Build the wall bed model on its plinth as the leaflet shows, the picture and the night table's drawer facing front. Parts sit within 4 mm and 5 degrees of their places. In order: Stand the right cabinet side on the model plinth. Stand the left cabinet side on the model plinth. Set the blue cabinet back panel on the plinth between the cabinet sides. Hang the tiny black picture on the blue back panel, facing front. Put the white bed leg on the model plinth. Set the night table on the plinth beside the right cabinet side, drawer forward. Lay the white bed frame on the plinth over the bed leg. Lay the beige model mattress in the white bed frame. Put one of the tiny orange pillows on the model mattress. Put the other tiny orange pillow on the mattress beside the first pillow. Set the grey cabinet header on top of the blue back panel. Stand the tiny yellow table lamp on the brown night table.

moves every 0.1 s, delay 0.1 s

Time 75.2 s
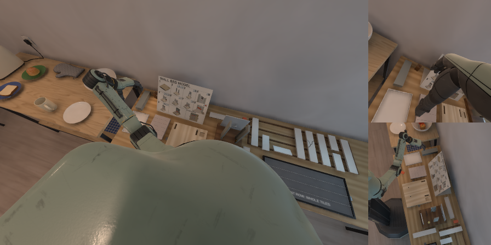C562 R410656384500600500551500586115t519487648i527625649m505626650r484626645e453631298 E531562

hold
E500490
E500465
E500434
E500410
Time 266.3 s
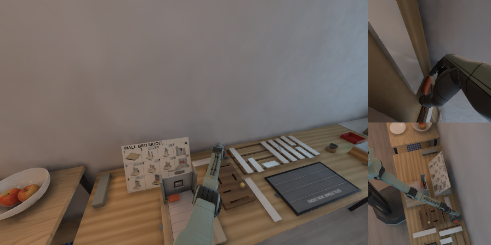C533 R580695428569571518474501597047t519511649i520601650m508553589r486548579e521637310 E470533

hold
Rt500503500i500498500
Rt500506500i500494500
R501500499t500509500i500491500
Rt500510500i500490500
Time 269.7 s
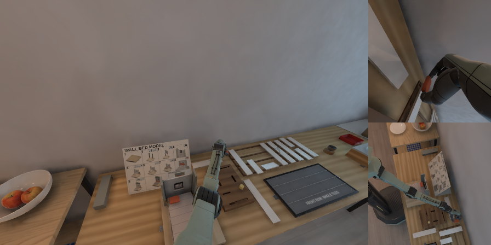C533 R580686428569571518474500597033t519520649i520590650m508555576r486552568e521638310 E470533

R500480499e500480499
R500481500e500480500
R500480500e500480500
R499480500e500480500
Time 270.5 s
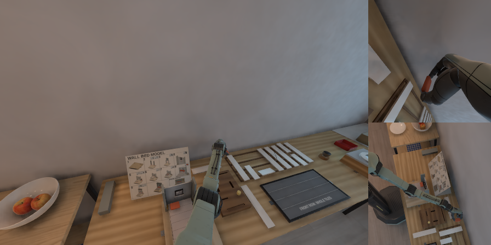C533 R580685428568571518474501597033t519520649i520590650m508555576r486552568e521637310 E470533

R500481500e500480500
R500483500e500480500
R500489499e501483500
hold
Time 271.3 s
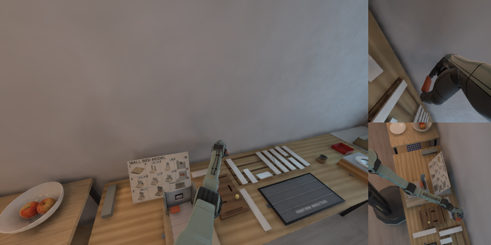C533 R580687428568571518474501597033t519520649i520590650m508555576r486552568e521638310 E470533

R495495490500497500500
R490491480500495500500
R487491474500494500500
R486489471500493500500
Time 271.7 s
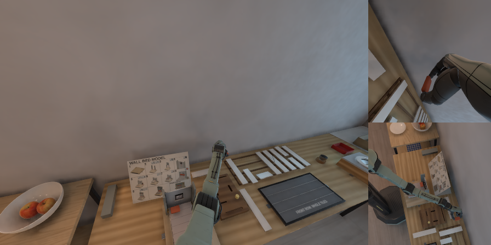C533 R579686425568571520471501596033t519520649i520590650m508555576r486552568e519643304 E470533

R484489468499493500500
R483488466499492500500
R482486462499491500500
R480485458499490501500
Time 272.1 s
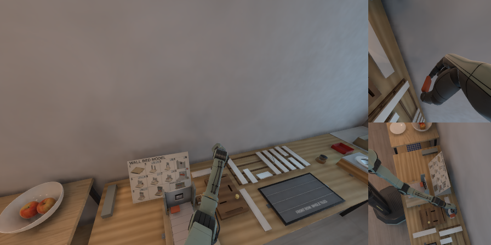C533 R572681413565571527461501592033t519520649i520590650m508555576r486552568e516655291 E470533

R478484455499489501500
R478483454499489500500
R477484454499489500500
R476484454499488500500
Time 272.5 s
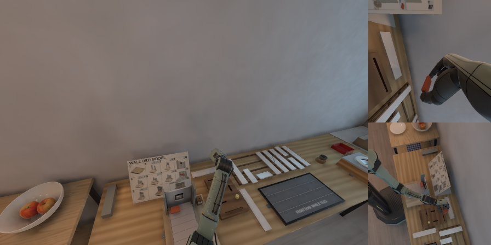C533 R562673392560570539445501583033t519520649i520590650m508555576r486552568e512664277 E470533

R476485454499487500500
R476486454498487501500
R474488454498487501500
R473489454498486500500t499510498
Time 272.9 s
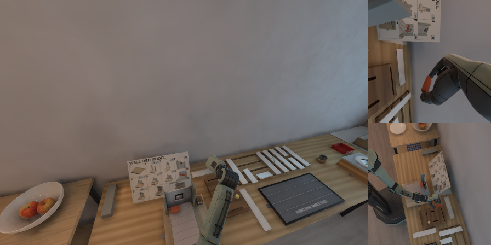C533 R551666372551570549430501571033t519520649i520590650m508555576r486552568e508669264 E470533

R472490454499484500500
R472492455499484500500
R471494456498483500500
R469496458498482501500t501510499
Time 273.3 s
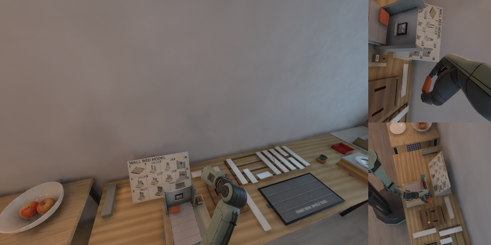C533 R538661352539570559416502554033t518520648i520590650m508555576r486552568e503672253 E470533

R469501461498482501500
R471506463498481500500
R472513467498481500500
R474521471498481501500
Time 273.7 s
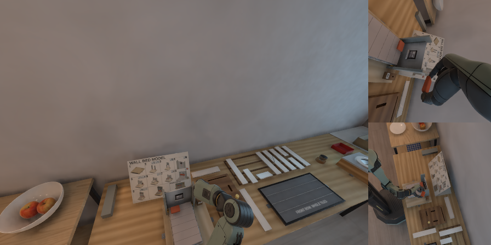C533 R524661335522571567404503528033t518520648i520590650m508555576r486552568e498673245 E470533

R476530476498481501500
R479539482499482500500
R483546489499483500500
R486550494499484501500
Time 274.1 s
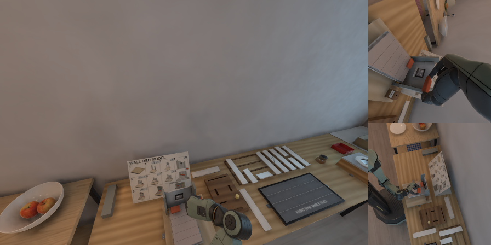C533 R513674325503572570400504501033t518520648i520590650m508555576r486552568e491673236 E470533

R488550497498486500500t502511499
R490546499499488500500
R491538503499490500500
R492531507499493500500
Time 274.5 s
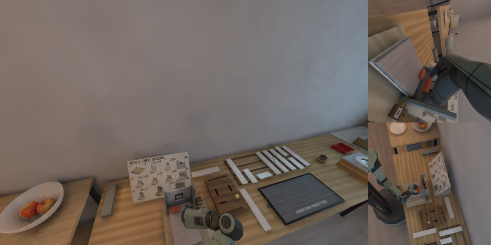C533 R506695323487572568402503479033t519520648i520590650m508555576r486552568e488673233 E470533

R494522512
R496514514
R498506508
R499501502
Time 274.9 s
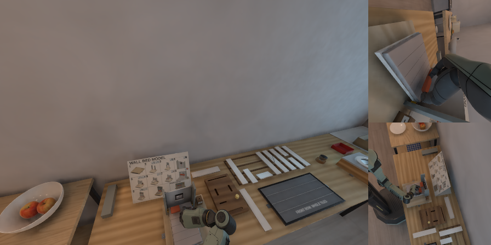C533 R503706328483573567404503473033t519520648i520590650m508555576r486552568e490673235 E470533

hold
hold
R500504501500500499500
R500507502
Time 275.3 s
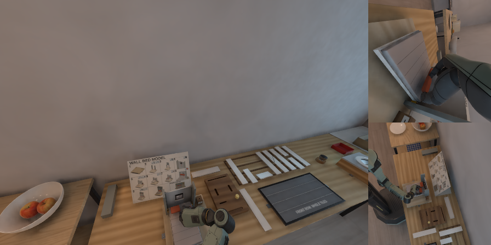C533 R503706328483573567404503473033t519520648i520590650m508555576r486552568e490673235 E470533

R500508502
R500507501500501500500
R500505500
hold
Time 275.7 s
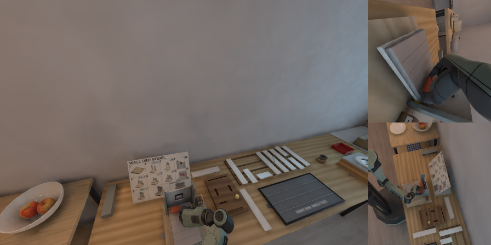C533 R503710329484573567404504473033t519520648i520590650m508555576r486552568e490673235 E470533

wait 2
Rt500505499i501495499
Rt500501500i501500500
Rt500499500i500501500
hold
Rt500499500i500501500
R499500500i500502500
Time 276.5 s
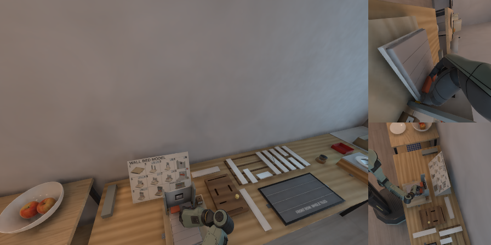C533 R503710329484573567404503474035t519518649i519591650m508555576r486552568e490673235 E470533

Rt500496500i500506500m500500501r500500501
Ri501507500m500499506r500498505
Rt500497500i501507500m500500507r500499506
Rt501500500m500500507r500499506
